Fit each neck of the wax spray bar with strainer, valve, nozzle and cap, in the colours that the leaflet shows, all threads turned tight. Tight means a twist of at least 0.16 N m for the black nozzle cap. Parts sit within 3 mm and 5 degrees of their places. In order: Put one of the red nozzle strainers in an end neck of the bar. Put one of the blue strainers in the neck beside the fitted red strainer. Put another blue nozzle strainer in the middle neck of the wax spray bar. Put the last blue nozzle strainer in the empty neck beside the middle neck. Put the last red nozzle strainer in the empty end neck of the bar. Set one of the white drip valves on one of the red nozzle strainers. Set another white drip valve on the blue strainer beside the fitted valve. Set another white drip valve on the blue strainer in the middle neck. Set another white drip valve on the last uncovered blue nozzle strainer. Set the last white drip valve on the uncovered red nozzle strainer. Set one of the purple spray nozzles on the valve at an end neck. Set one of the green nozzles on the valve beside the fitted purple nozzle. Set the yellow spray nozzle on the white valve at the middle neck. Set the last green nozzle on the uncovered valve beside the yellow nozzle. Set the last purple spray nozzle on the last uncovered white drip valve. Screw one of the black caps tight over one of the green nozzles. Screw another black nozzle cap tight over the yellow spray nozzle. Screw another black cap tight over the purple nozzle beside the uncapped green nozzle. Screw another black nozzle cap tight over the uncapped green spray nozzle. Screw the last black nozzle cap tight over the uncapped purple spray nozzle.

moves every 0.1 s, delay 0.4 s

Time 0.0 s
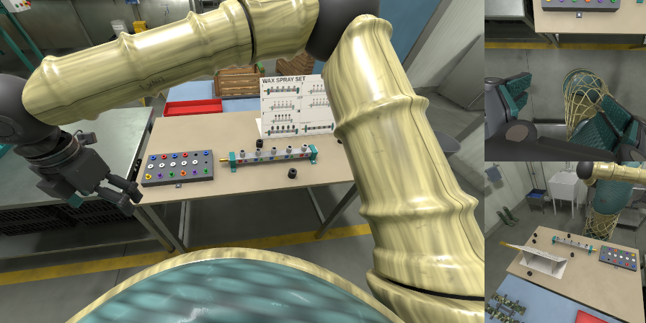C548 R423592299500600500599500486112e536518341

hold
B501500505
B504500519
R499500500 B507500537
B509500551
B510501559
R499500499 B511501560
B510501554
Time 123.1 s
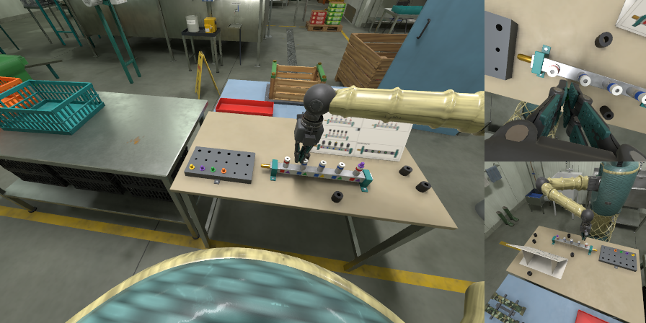C548 R557627370499600500599501486006e658551300

R547503500e518511469
R543505500e515512473
R531509500
R517510500
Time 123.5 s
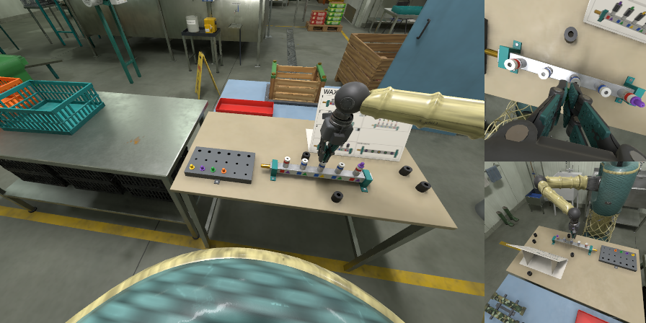C548 R579626370500600500599500486006e667553285

R506506500
hold
hold
R500500500
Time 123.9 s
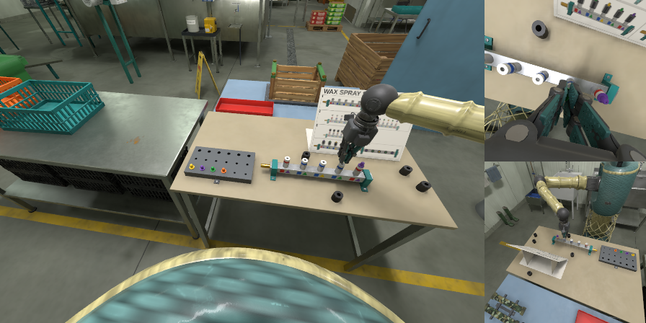C548 R596629371500600500599500486006e672557277

hold
hold
hold
hold
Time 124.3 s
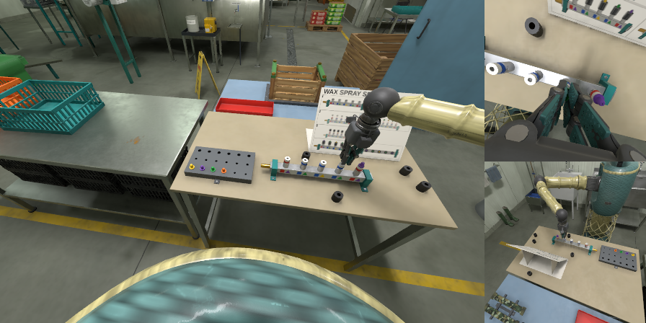C548 R597630371500600500599500486006e672557277

hold
R498500499
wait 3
R499501500
R500503500
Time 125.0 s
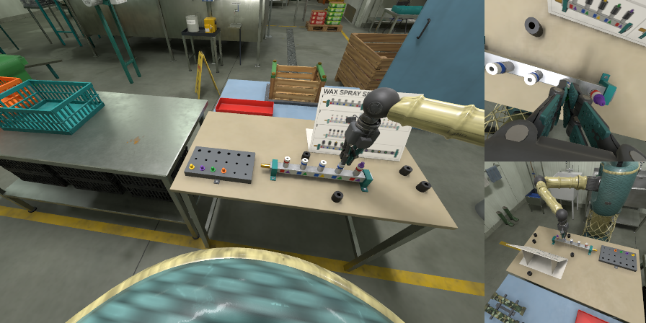C548 R597630370500600500599500486006e672557277

R500504500
R499504500
R499504500
R499504500
R499504500
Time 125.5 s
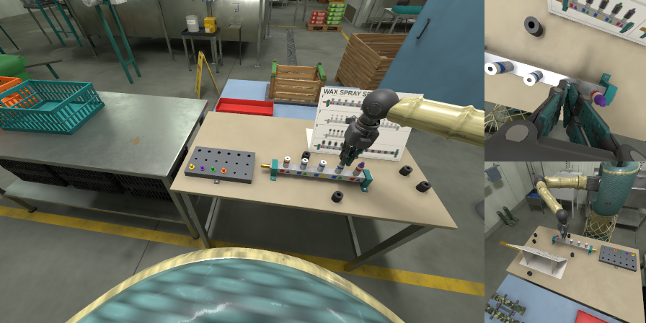C548 R597631370500600500599500486006e672557277

R499504500
R500503500
R499500500
hold
